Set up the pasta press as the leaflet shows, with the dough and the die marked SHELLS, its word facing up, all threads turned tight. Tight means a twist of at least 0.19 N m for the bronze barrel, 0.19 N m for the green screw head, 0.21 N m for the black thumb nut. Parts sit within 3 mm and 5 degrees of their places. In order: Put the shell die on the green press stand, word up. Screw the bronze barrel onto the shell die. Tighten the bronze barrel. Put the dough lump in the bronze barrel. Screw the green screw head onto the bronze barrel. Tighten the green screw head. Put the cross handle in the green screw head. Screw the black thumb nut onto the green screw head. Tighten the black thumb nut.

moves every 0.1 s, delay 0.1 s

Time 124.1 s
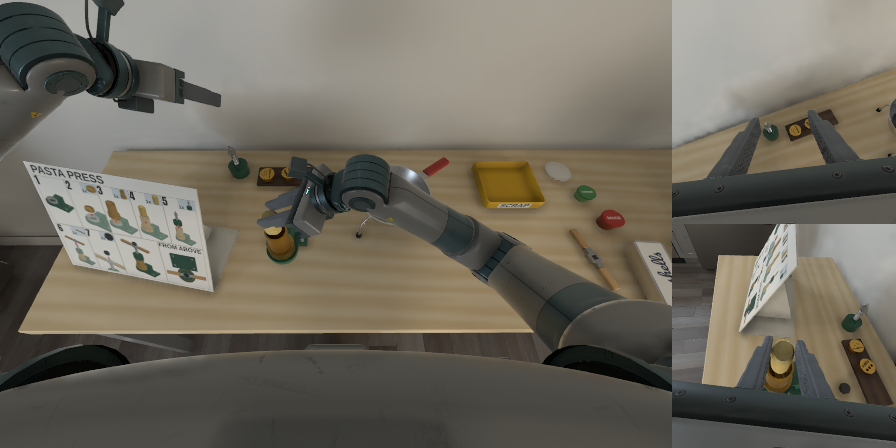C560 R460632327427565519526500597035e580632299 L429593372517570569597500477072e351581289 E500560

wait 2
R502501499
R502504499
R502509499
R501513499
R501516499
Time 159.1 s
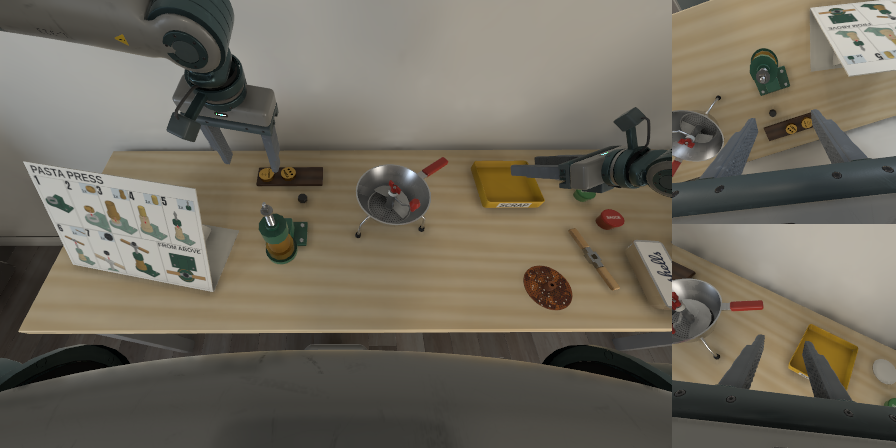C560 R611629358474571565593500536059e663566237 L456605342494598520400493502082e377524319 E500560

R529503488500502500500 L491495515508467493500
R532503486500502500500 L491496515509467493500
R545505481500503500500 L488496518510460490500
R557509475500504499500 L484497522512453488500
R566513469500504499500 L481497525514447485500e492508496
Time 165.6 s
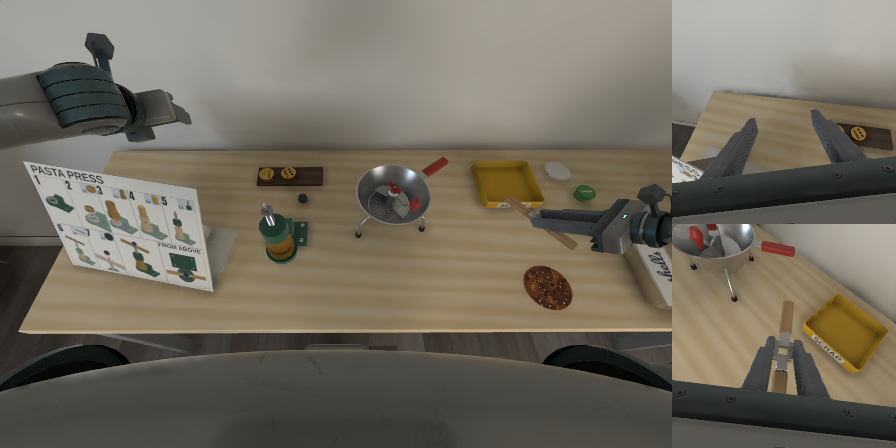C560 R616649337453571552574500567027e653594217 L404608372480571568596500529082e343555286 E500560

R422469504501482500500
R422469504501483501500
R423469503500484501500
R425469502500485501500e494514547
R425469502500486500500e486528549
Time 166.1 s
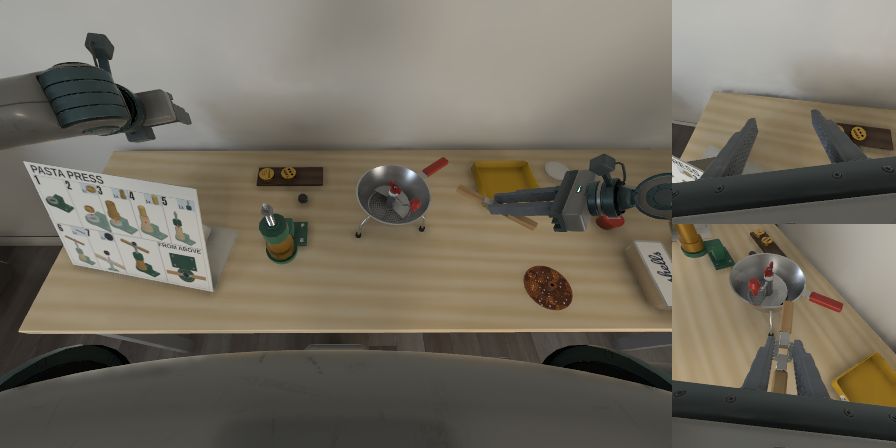C560 R584637339442571539556500583027e656591234 L404608372480571568596500529082e343555286 E500560

R424469502501486501500
R423469501501487501500
R423469500501488501500
R422469499500489500500
R422470498500489500500
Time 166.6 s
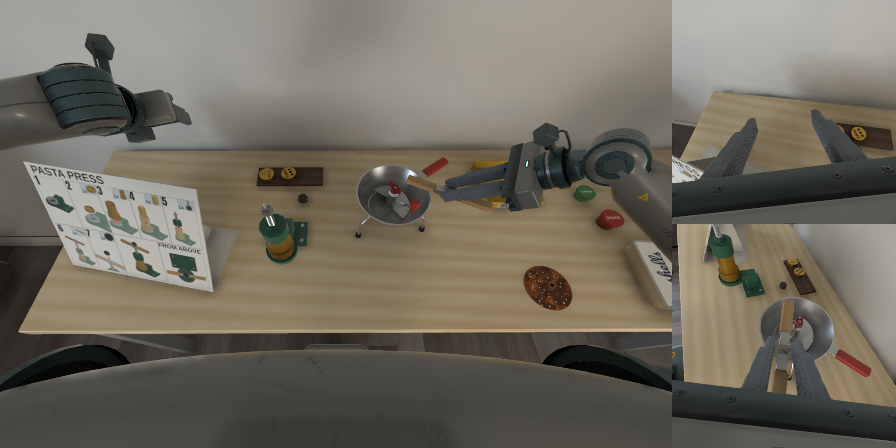C560 R552625340436571528540500592027e646605258 L404608372480571568596500529082e343555286 E500560

R422470497500490500500
R423471495501491501500
R423471494501492501500
R423472492500493501500
R423473491500493500500
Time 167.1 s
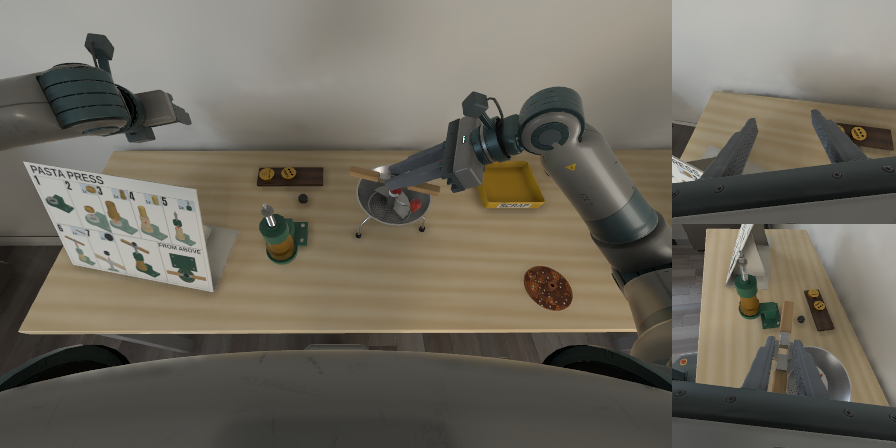C560 R519614338432571520528500596027e625613288 L404608371480571568596500529082e343555285 E500560

R423474490500494500500e429505562 L500499499
R423476488500495500500
R423478487500495501500
R423482484501496501500
R423487482501496501500
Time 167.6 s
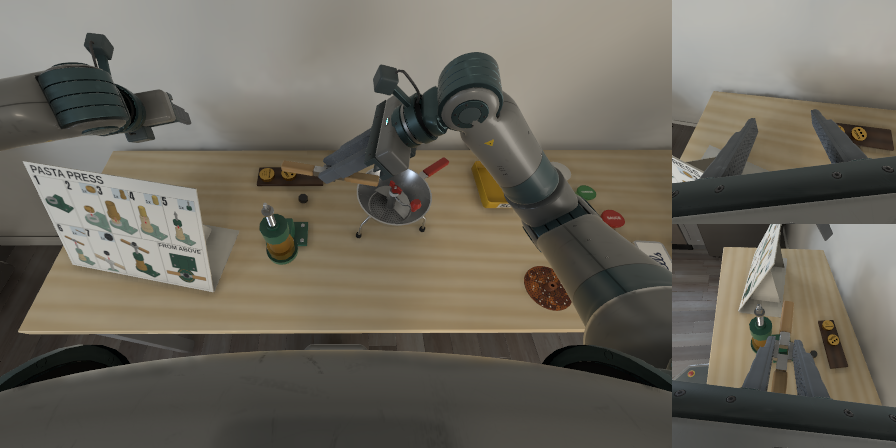C560 R486604334431571514520500598027e594613312 L404608371480571568596500529082e344555285 E500560

R428498480
R435511480500497501500
R452527483
R470539488500498501500
R486538493
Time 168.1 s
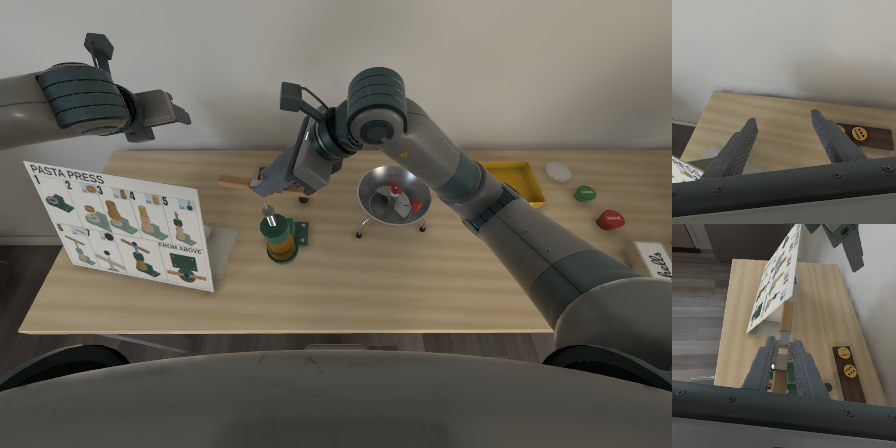C560 R461611327431571512517500599027e572617315 L405608371480571568596500529082e344555285 E500560

R496529496
R501517498
R501510498
hold
R501502499
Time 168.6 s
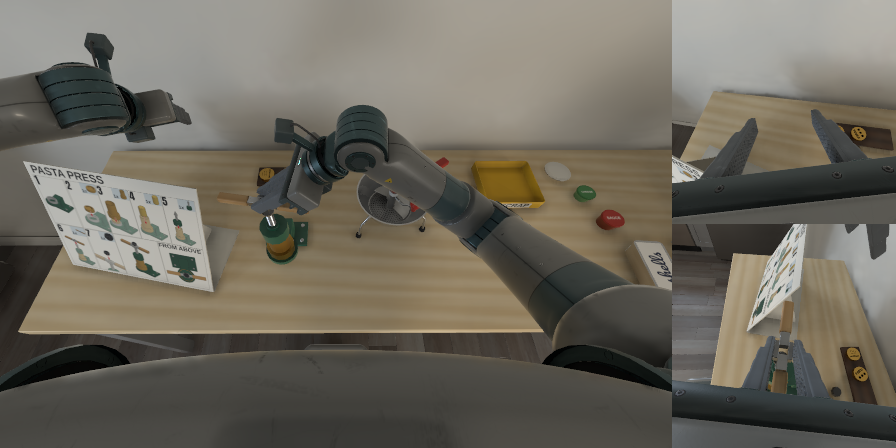C560 R459619327430571511516500599027e573622311 L405608371480571568596500529082e344555285 E500560

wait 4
R502498499
hold
hold
hold
R503499499
hold
R503499499
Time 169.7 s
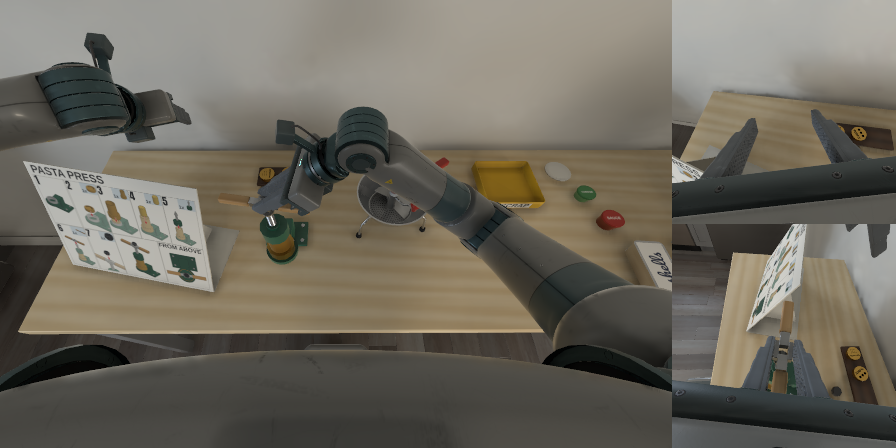C560 R459619327430571511516500599027e574622311 L405608371480571568596500529082e344555285 E500560

R503498498
hold
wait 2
R501499499
R500500499
R500501498
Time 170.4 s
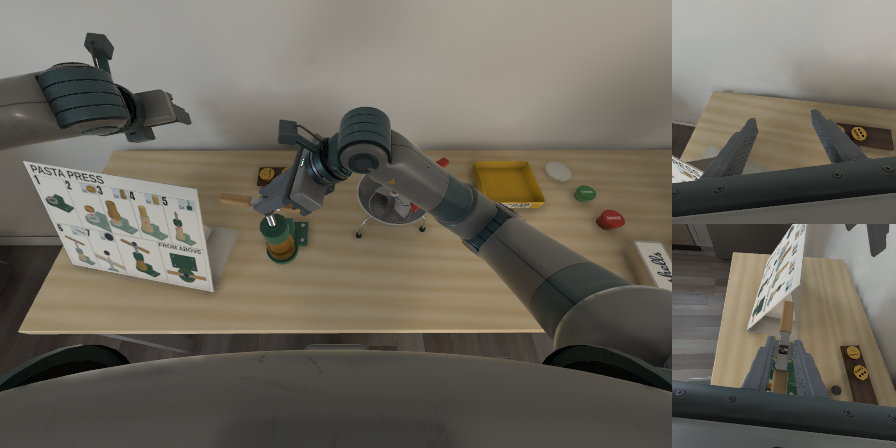C560 R460619327430571511516500599027e574622310 L405608371480571568596500529082e344555285 E500560

R500502498
R501503498
R501504499
R501505499
R501505499
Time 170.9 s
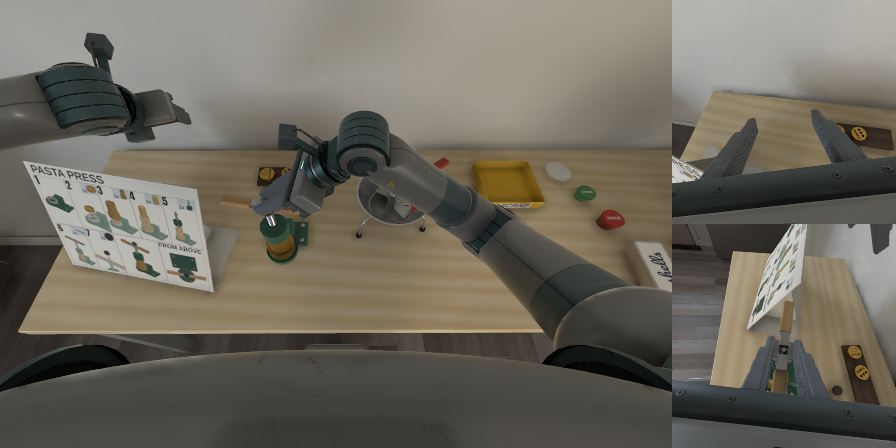C560 R460621327430571511516500599027e575623309 L405608371480571568596500529082e344555285 E500560

R501505499
R501505498
R501505498
hold
R501501499
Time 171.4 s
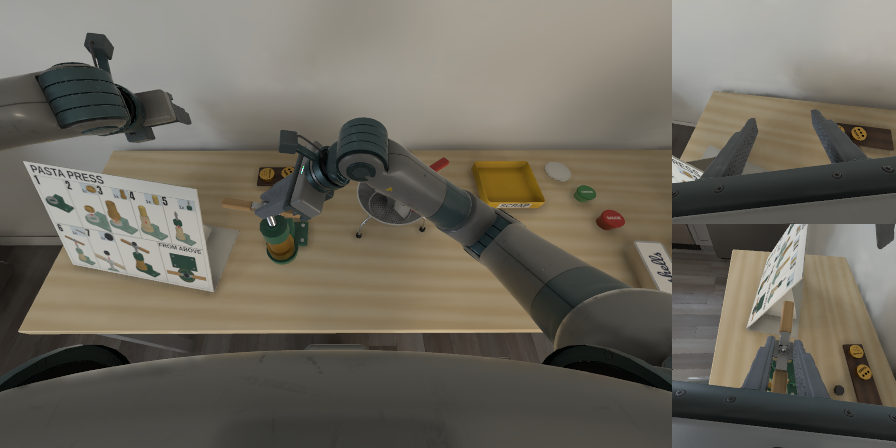C560 R460624326430571511516500599027e575625308 L405608371480571568596500529082e344555285 E500560

hold
hold
hold
R501500499500500500519
hold
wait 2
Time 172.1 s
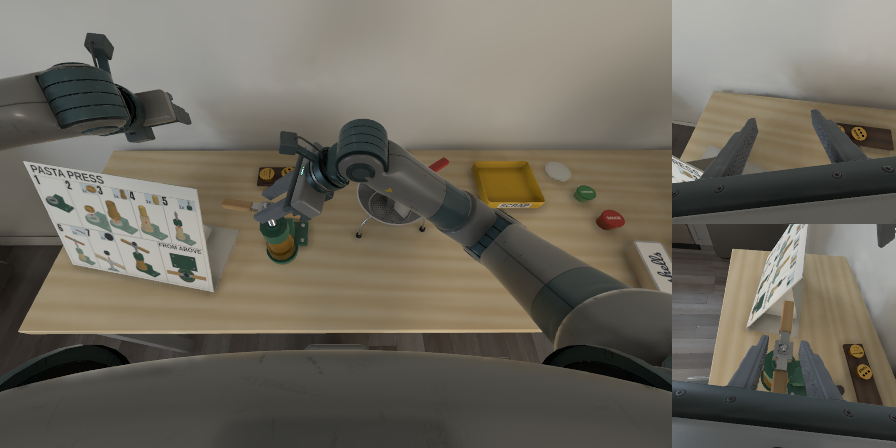C560 R460624327430571511516500599046e575625308 L405608371480571568596500529082e344555285 E500560

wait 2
R504494499e498499501 L507505499497502502500
R506487498 L516513500494505504478
R511475498500501500500 L530526502490510507500
R518466501500503499500 L543538503485515509500
R530463512499507498500 L553548504481521511500e537509550
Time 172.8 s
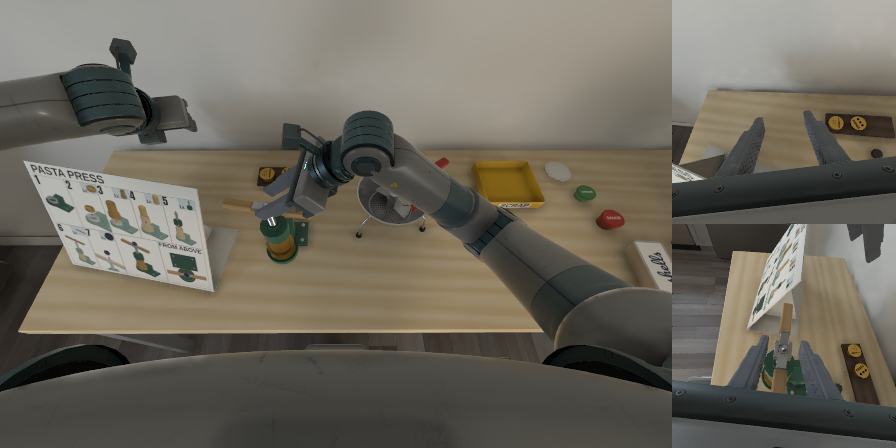C560 R463617327431571512518500598046e576622311 L413616372481576562598509519060e349557294 E500560

R541466525498512497500 L558553503478525512500e542509552
R551476538498518496500 L559555503476528511500e545509550
R558487546499522496500 L560555502475530510500e548509548
R563500549499525496500 L560555501476533509500
R565509549500527497500 L560555501476534507500
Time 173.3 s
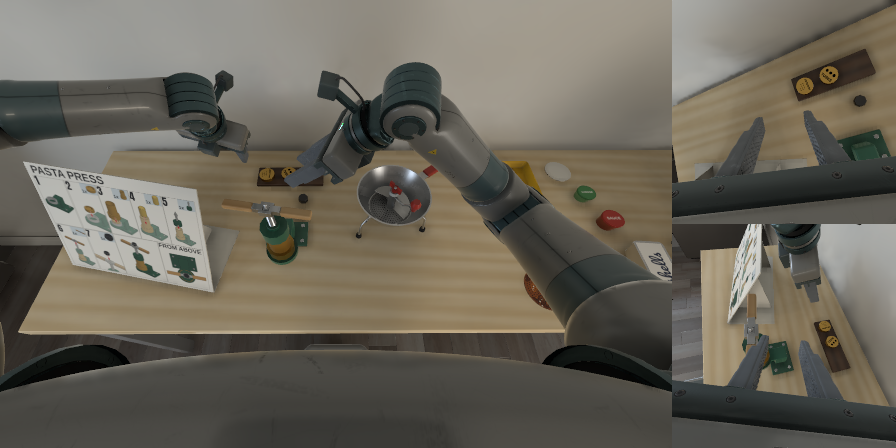C560 R483609342439575527542501591046e587614314 L437639374488591539593524473060e368561315 E500560

R567517546500529498500 L559555501477535505500
R568522542502530499500 L559554502478534502500
R567526537503529501500 L557553501480533500500
R565528530504528502500 L554552501482530499500
R557528522504524503500 L546546501486525498500
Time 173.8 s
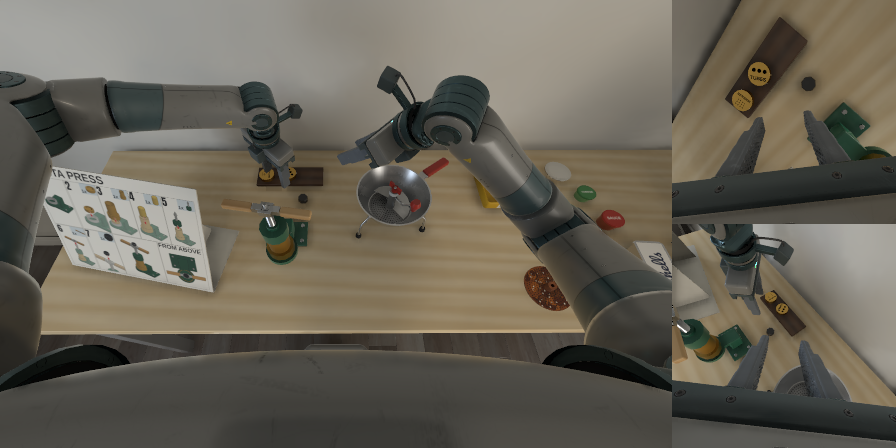C560 R511618359456574550575500566046e604618301 L460663375496599511568511427060e391570328 E500560

R548525515504519503500 L537540501489520498500
R534518508503513502500 L525529500493514498500
R522512503502509501500 L515520500496510498500
R510506501 L507511499
hold
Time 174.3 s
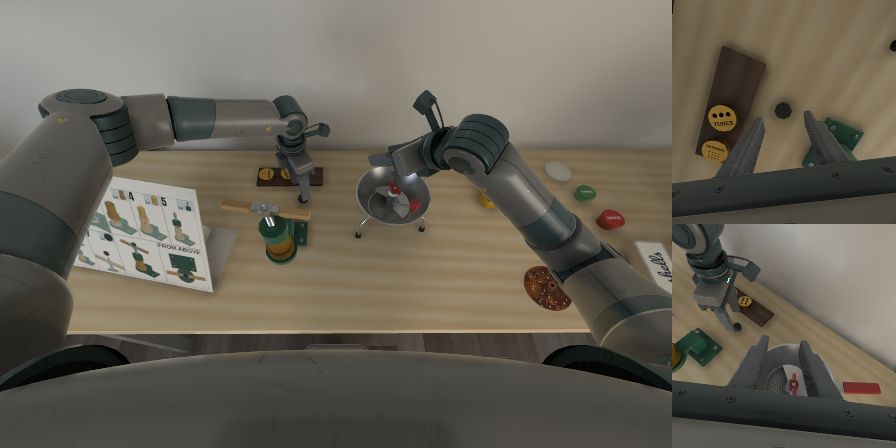C560 R525626364465571561587500550046e612623289 L471676375499600500551500414060e404578332 E500560

hold
R500499499 L500499499500500500500
hold
hold
hold
hold
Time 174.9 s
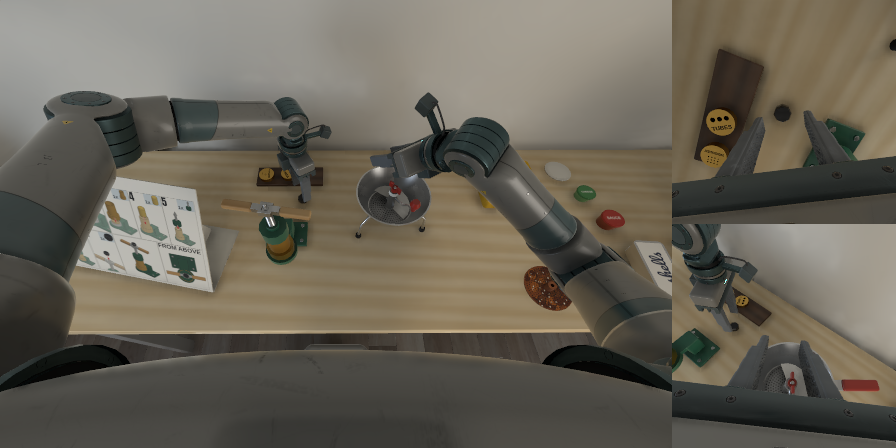C560 R526626364465571561587500550046e612623288 L471676375500600500550500414060e404578332 E500560

R498499499 L499498499
R497499499
hold
hold
hold
hold
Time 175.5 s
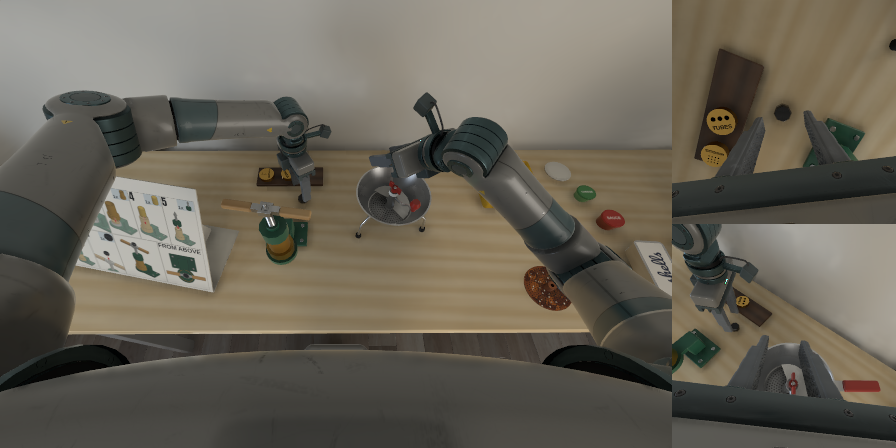C560 R525627364465571561587500550046e612623289 L471676375500600500550500414060e404578332 E500560

L500504500
L499510500
L499518500
L499524500
L499525500
L500522500
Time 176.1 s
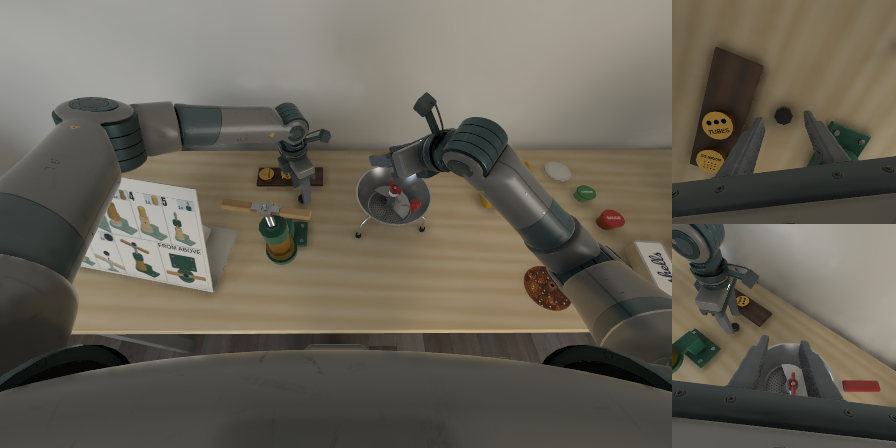C560 R525627364465571561587500550046e612623289 L471682376500600500550500414060e407583331 E500560

L499516499
L499510499
hold
L500502499500500500460
L500500499500500500460
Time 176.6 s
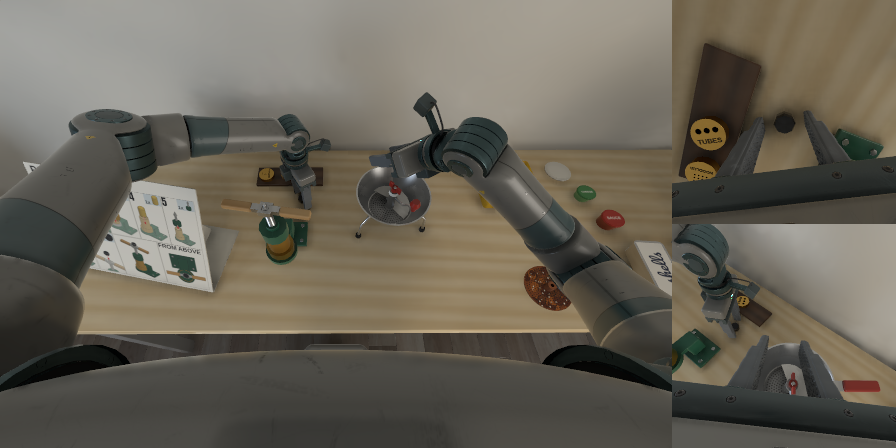C560 R525626364465571561587500550046e612623289 L471688376499600500550500414055e408586330 E500560

L500499499500500500477
hold
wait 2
L500493499
L500485498500499500500
L499467498500495500500
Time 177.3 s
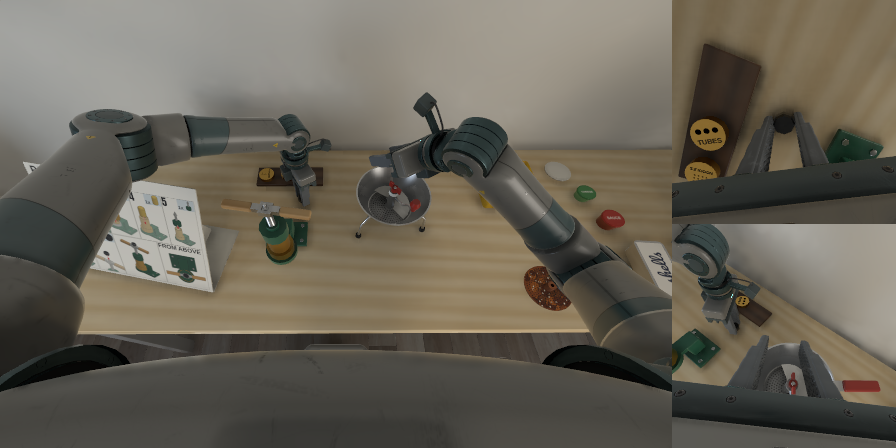C560 R525627364465571561587500550046e612623289 L471686376499600500550500414031e408585331 E500560

L498451495500490500500e485471504
R500499498 L496436490500481500500e478463503
L495428483500472500500
L493424477499464500500
L493423473499459500500
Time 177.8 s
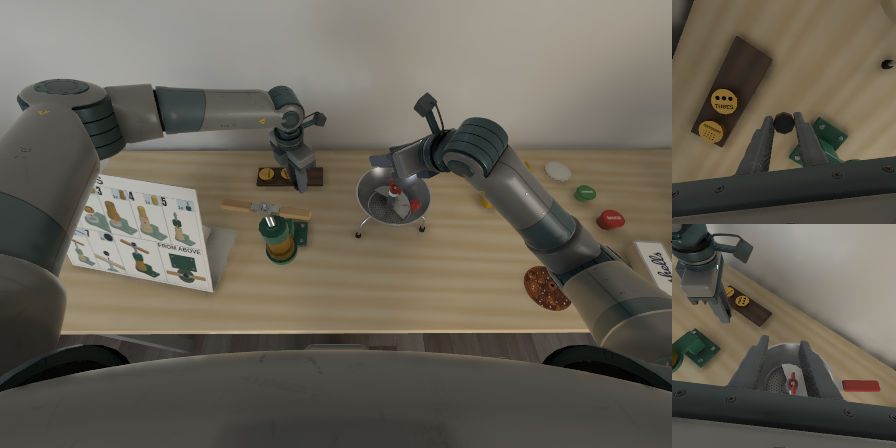C560 R525626364465571561587500550046e612623288 L470661371500600501574501432031e398570331 E500560

L492424469499455500500
L491425465499451500500e477464494
L491427462499449500500e476463492
Re499500501 L491428459499447500500e478462491
Re499500501 L491431455498446500500e480463490
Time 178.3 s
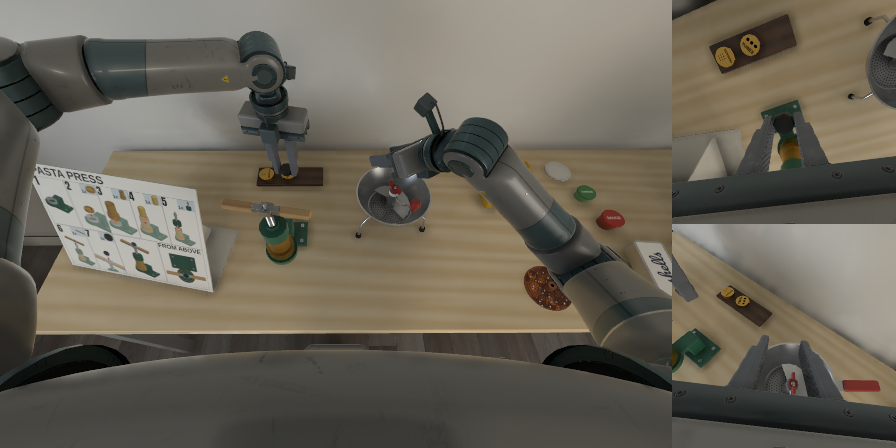C560 R525627364465571561587500550046e612623288 L467630358500600501600500496031e387555328 E500560

L491434451498445500500
L490440447498446500500
L491448444499449500500
L491466446499456500500
L492486451498463501500
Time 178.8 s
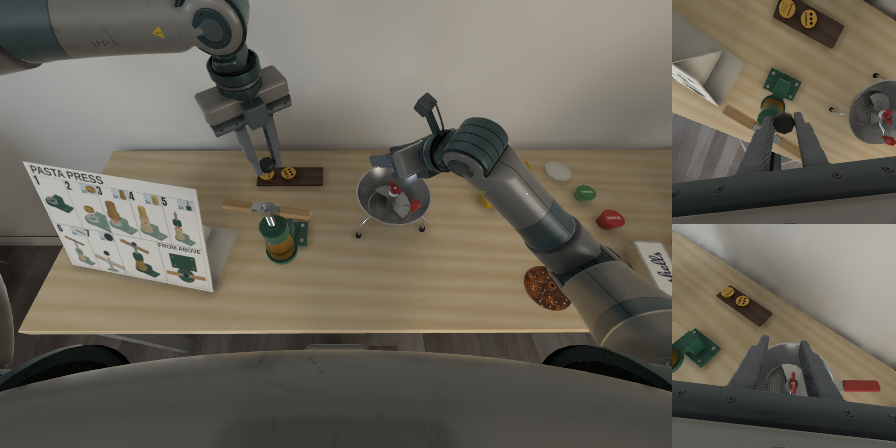C560 R525626364465571561587500550046e612623289 L463606337501600501576499566031e378541323 E500560

L495511463498470500500
L497530475498475500500e498515499
L499533486499483500500
L499526493
R500499499 L500515496
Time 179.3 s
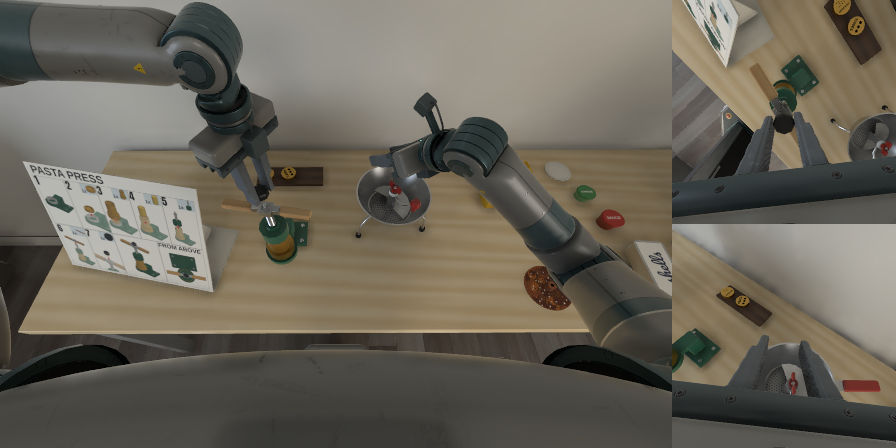C560 R525627364465571561587500550046e612623289 L461615326500600500550500587031e377545322 E500560

L500509498
hold
hold
hold
hold
hold
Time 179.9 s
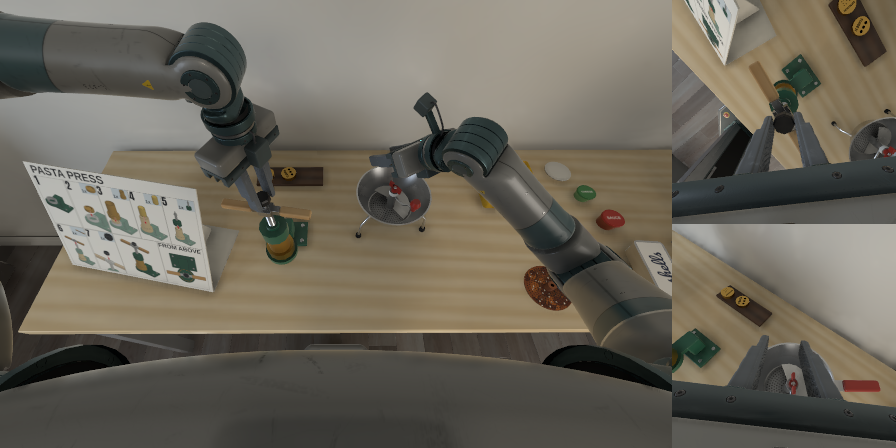C560 R525627364465571561587500550046e612623289 L461617326500600500550500587031e377546322 E500560

L500500498
L500501498
L500502498
L500503499
L500504499
L500504499
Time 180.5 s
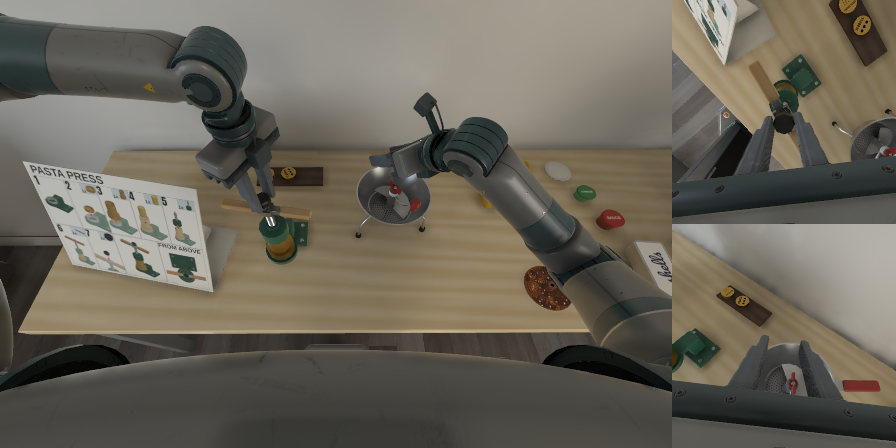C560 R525626364465571561587500550046e612623289 L461619326500600500550500587031e377547322 E500560

L500504499
L500504499
L500504499
L500503499
hold
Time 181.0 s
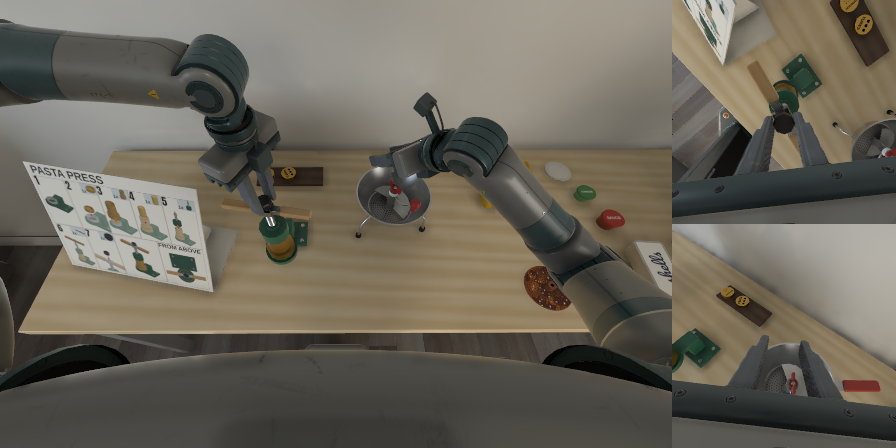C560 R525626364465571561587500550046e612623289 L461621326500600500550500587031e377549322 E500560

hold
L500500499500514500500
L500500499500530500500
L500500498500548500500e499500500
L500500498500561500500
L500500498500568500500e501497501
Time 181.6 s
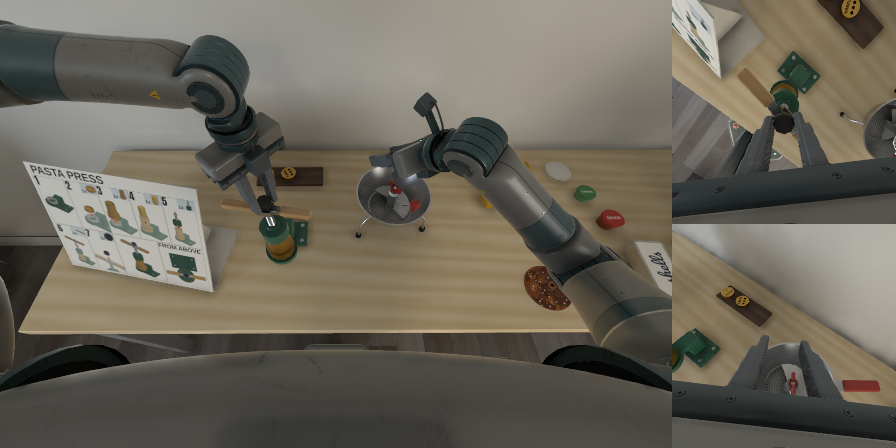C560 R525626364465571561587500550046e612623289 L461621326500600500578500563031e377549322 E500560

Re498501499 L500500498500571500500
L500500498500572500500
L500500498500573500500e499501500
L500500498500573500500
L500500498500573500500e498498500
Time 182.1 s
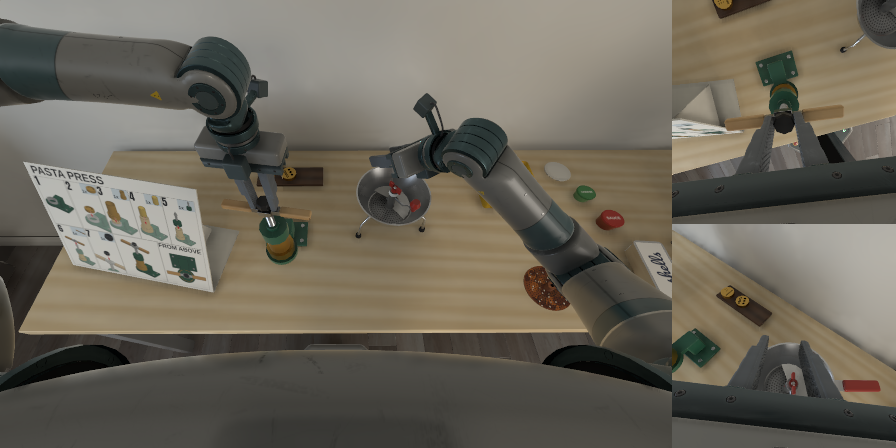C560 R525626364465571561587500550046e611624289 L461620326499600500594500465031e377548323 E500560

L500500498500573500500
L500500498500573500500
L500500498500572500500e499499500
L500500498500572499500
L500500498500572500500
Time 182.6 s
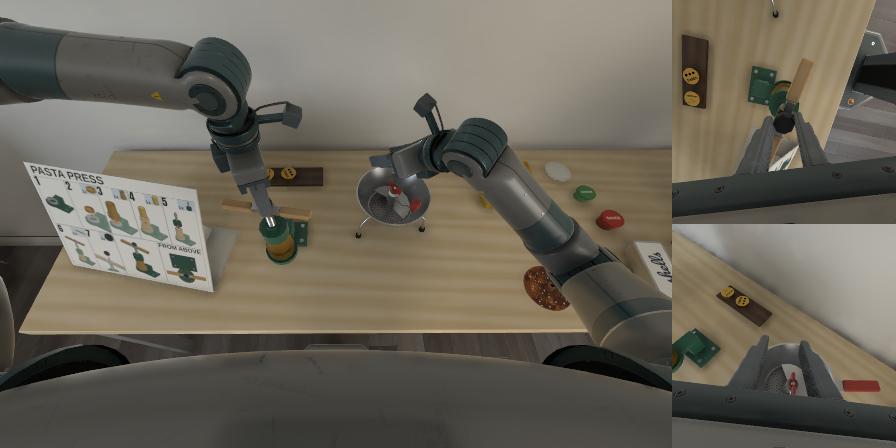C560 R525627364465571561587500550046e611624288 L461621326499600500525500403031e377548323 E500560

L500500498500573500500e500499500
L500500499500573500500
L500500499500573500500
L500500499500573500500e500499500
L500500499500573500500
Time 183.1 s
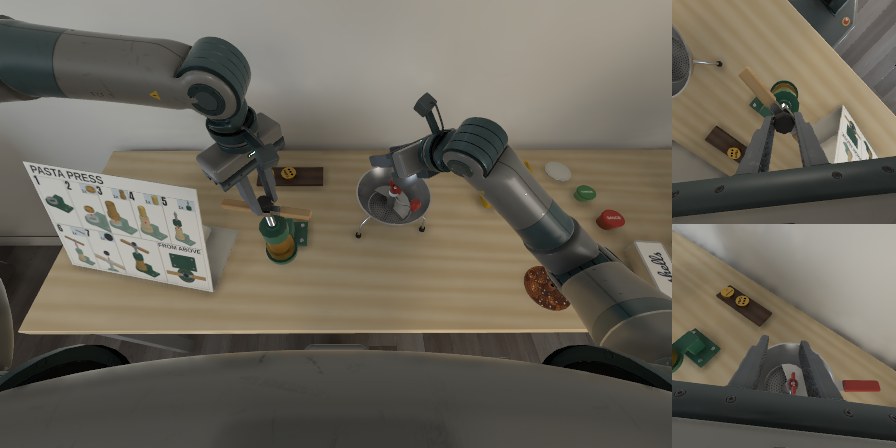C560 R525627364465571561587500550046e611624288 L461621326500600500421500439031e377547323 E500560

L500499499500572500500
L500499499500572500500
L500499499500572500500e500499500
L500499499500573500500
L500499499500573499500
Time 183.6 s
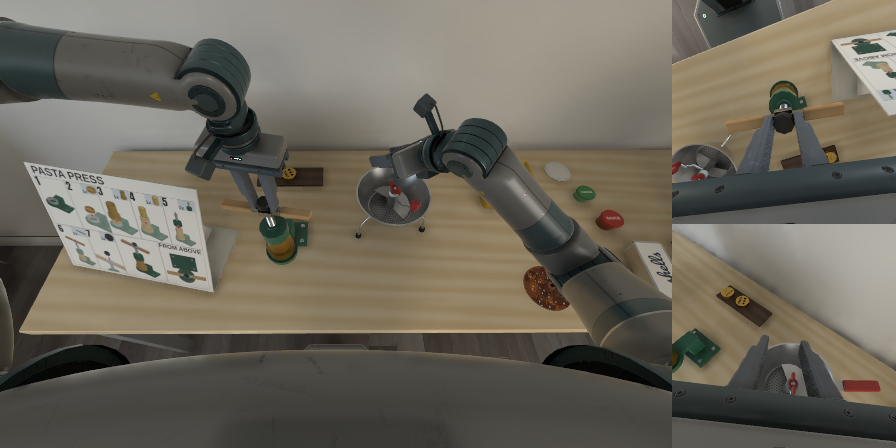C560 R525627364465571561587500550046e612624288 L461622326500600500408500538031e377547322 E500560

L500499499500570499500e500498499
L500499498500557500500
L500499498500541499500
L500499498500524499500
hold
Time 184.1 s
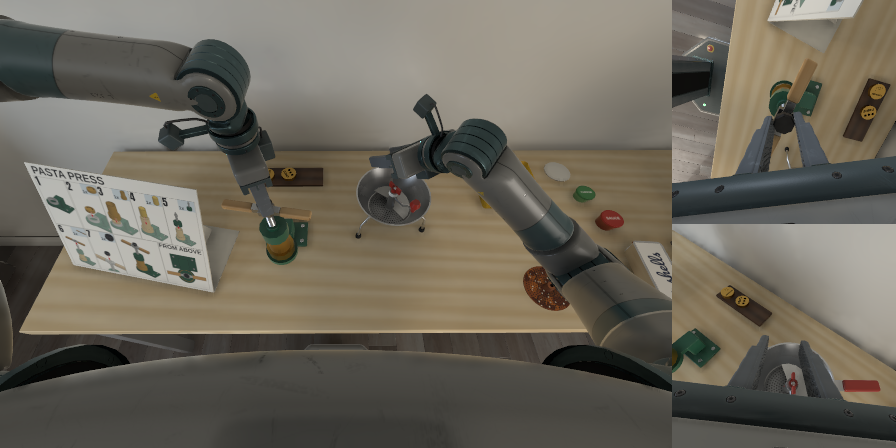C560 R525627364465571561587500550046e612624288 L461622326500600500467500594031e377546322 E500560

hold
hold
hold
L500499499500500500513
hold
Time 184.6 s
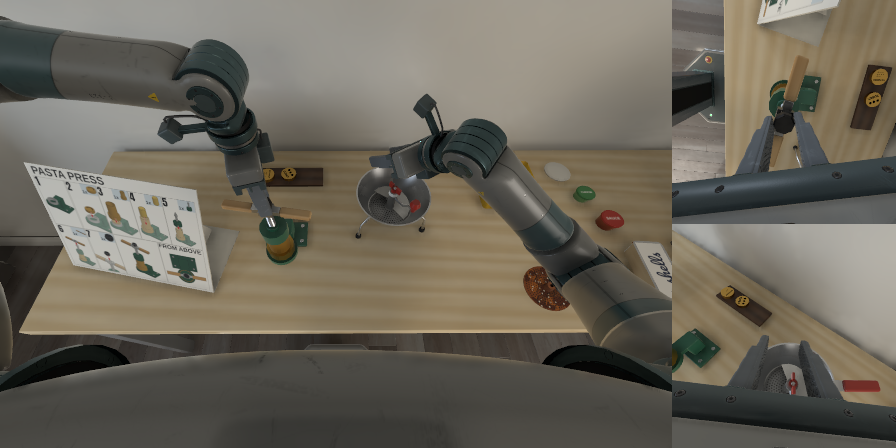C560 R525627364465571561587500550046e612624288 L461622326500600500473500596042e376547322 E500560

hold
hold
L500499499500496500500
L500499499500477500500
L500499499500454500500
L500500498500438500500e500501500
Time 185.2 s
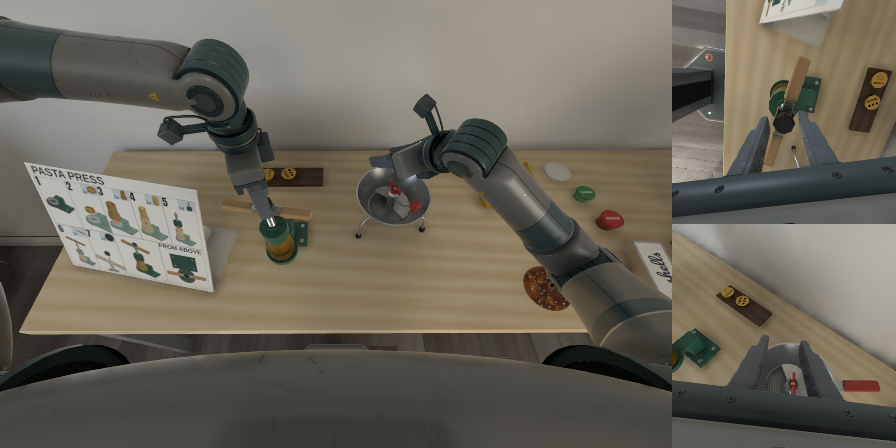C560 R525627364465571561587500550046e612624288 L461621326500600500460500592044e376547322 E500560

L500500498500431500500
L500500499499429500500
L501498499499428500500e501500501
L500499499500428500500
L500499499500428500500
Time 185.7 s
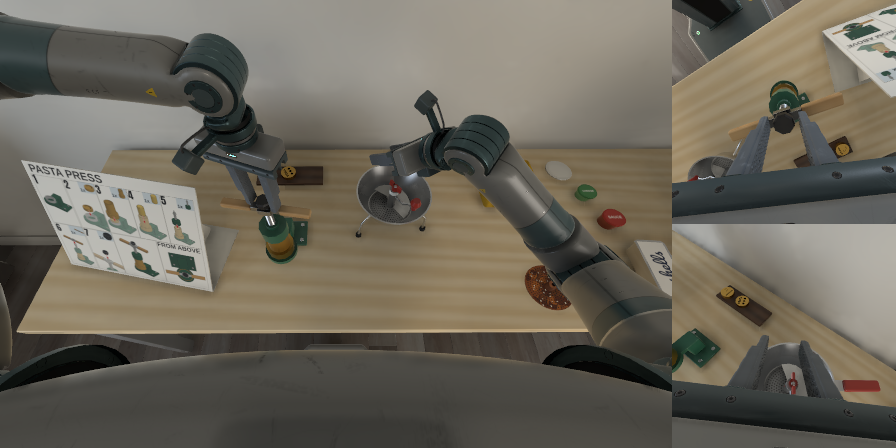C560 R525626364465571561587500550046e611623289 L461620326500600500401500515044e377546322 E500560

L500500498500428500500e500501500
Re500500500 L500499499500428500500
L500499499500428500500
L500498499500428500500
L500500498500428500500
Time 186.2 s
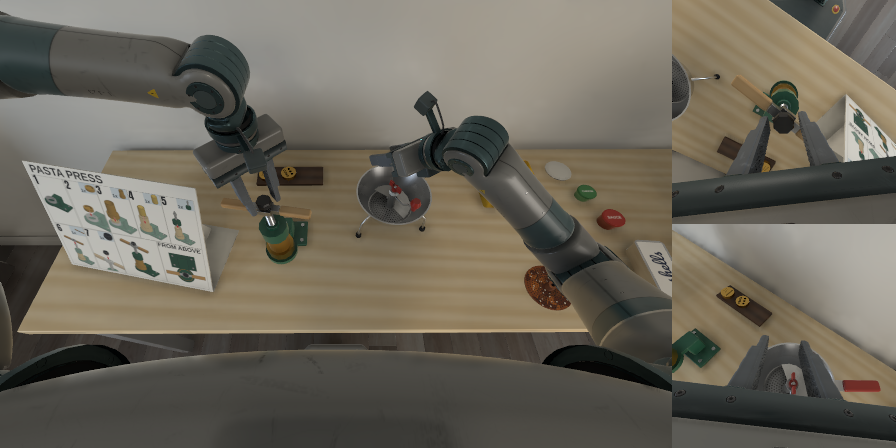C560 R525626364465571561587500550046e611624288 L461621326500600500438500422044e377546322 E500560

L500500499500428500500
L500500499500428500500e499503500
L500499499500428500500
L500499499500428500500
L500499499500428500500e500501500
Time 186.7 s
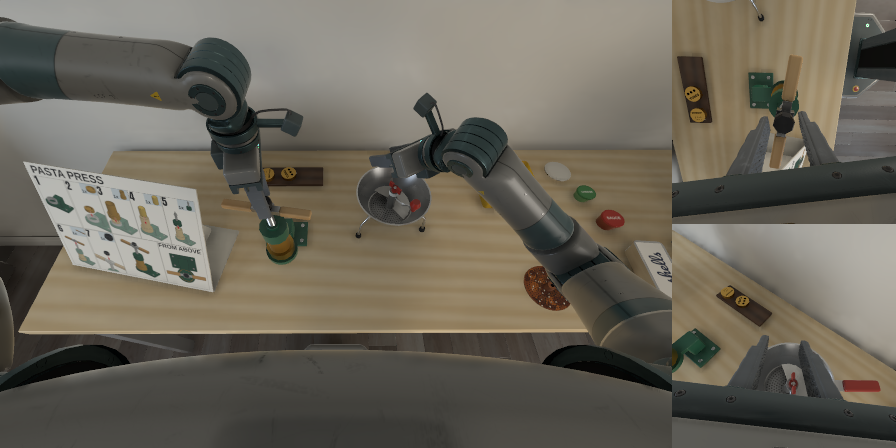C560 R525627364465571561587500550046e612624288 L461621326499600500537500407044e377548322 E500560

L500499498500428500500
L500499499500428500500
L500499498500428500500e498502499
L500499499500428500500
L500499499500428500500
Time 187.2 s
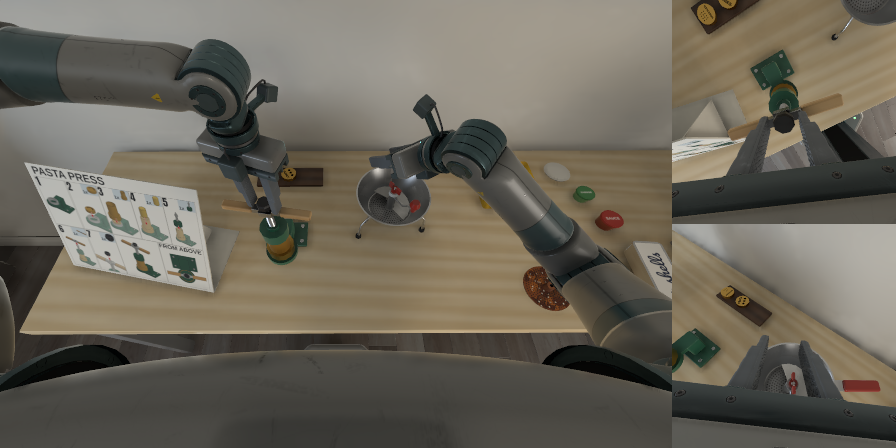C560 R525627364465571561587500550046e612624288 L461621326500600500599500486044e377549322 E500560

L500499499500429500500e501500500
L500500499500429500500
L500500499500435500500
L500499498500444500500
L500499499500460500500
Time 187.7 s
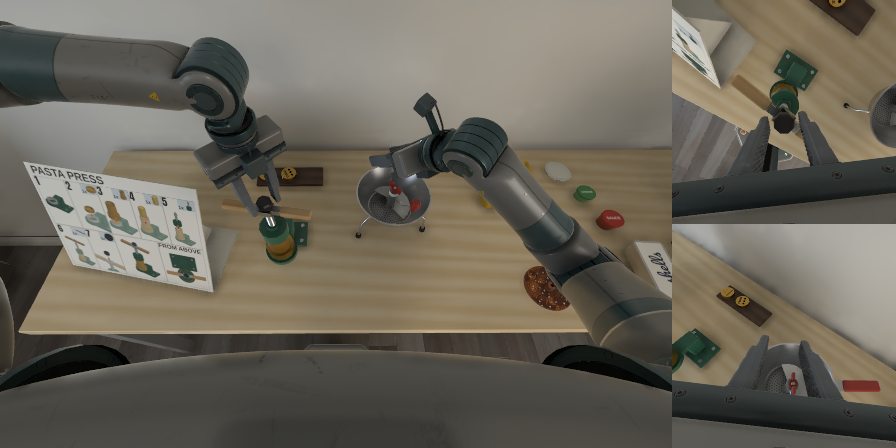C560 R525627364465571561587500550046e612624288 L461621326500600500564500577044e376549322 E500560

L500499499500475500473e501500500
L501499499500487500500
hold
hold
L500499498500501500500
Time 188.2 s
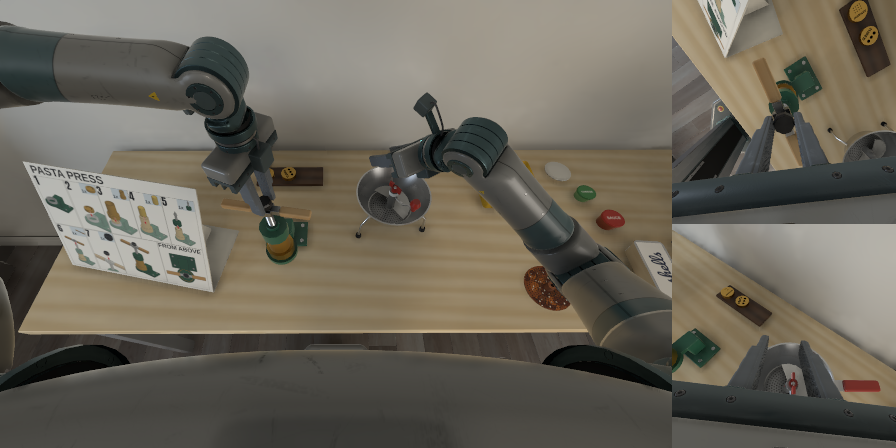C560 R525627364465571561587500550046e612624288 L461621326500600500538500592031e376549322 E500560

L500499498500512500500
L500499498500526500500
L500499498500544500500e500498500
L500499498500557500500
L500500498500566500500
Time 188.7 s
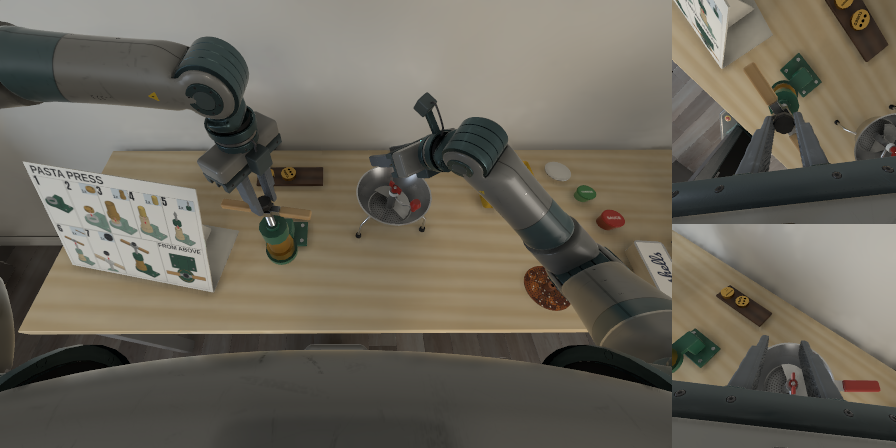C560 R525626364465571561587500550046e612624288 L461621326500600500567500575031e376548322 E500560

L500500498500569500500e502500501
L500500498500570500500
L500500498500571500500
L500500498500571500500e502498501
L500500498500571500500
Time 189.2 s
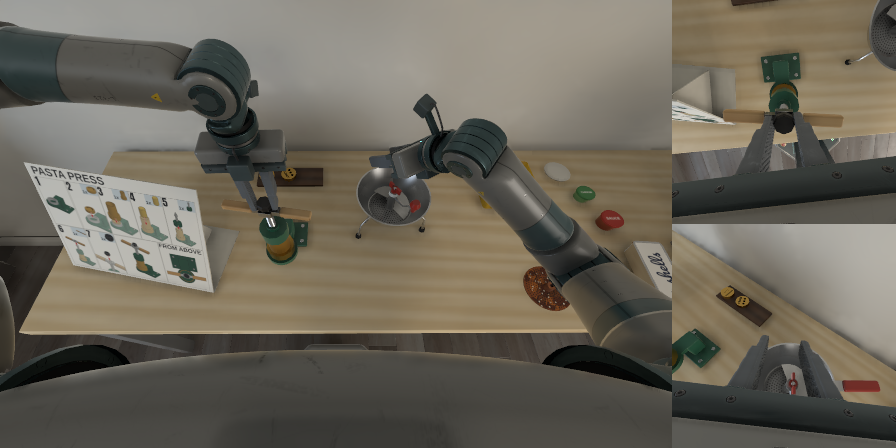C560 R525627364465571561587500550046e612624288 L461622326500600500599500483031e377549322 E500560

L500500498500571500500
L500500498500571500500
Re499500502 L500500498500571499500e500499500
L500500498500571499500
L500500498500571499500
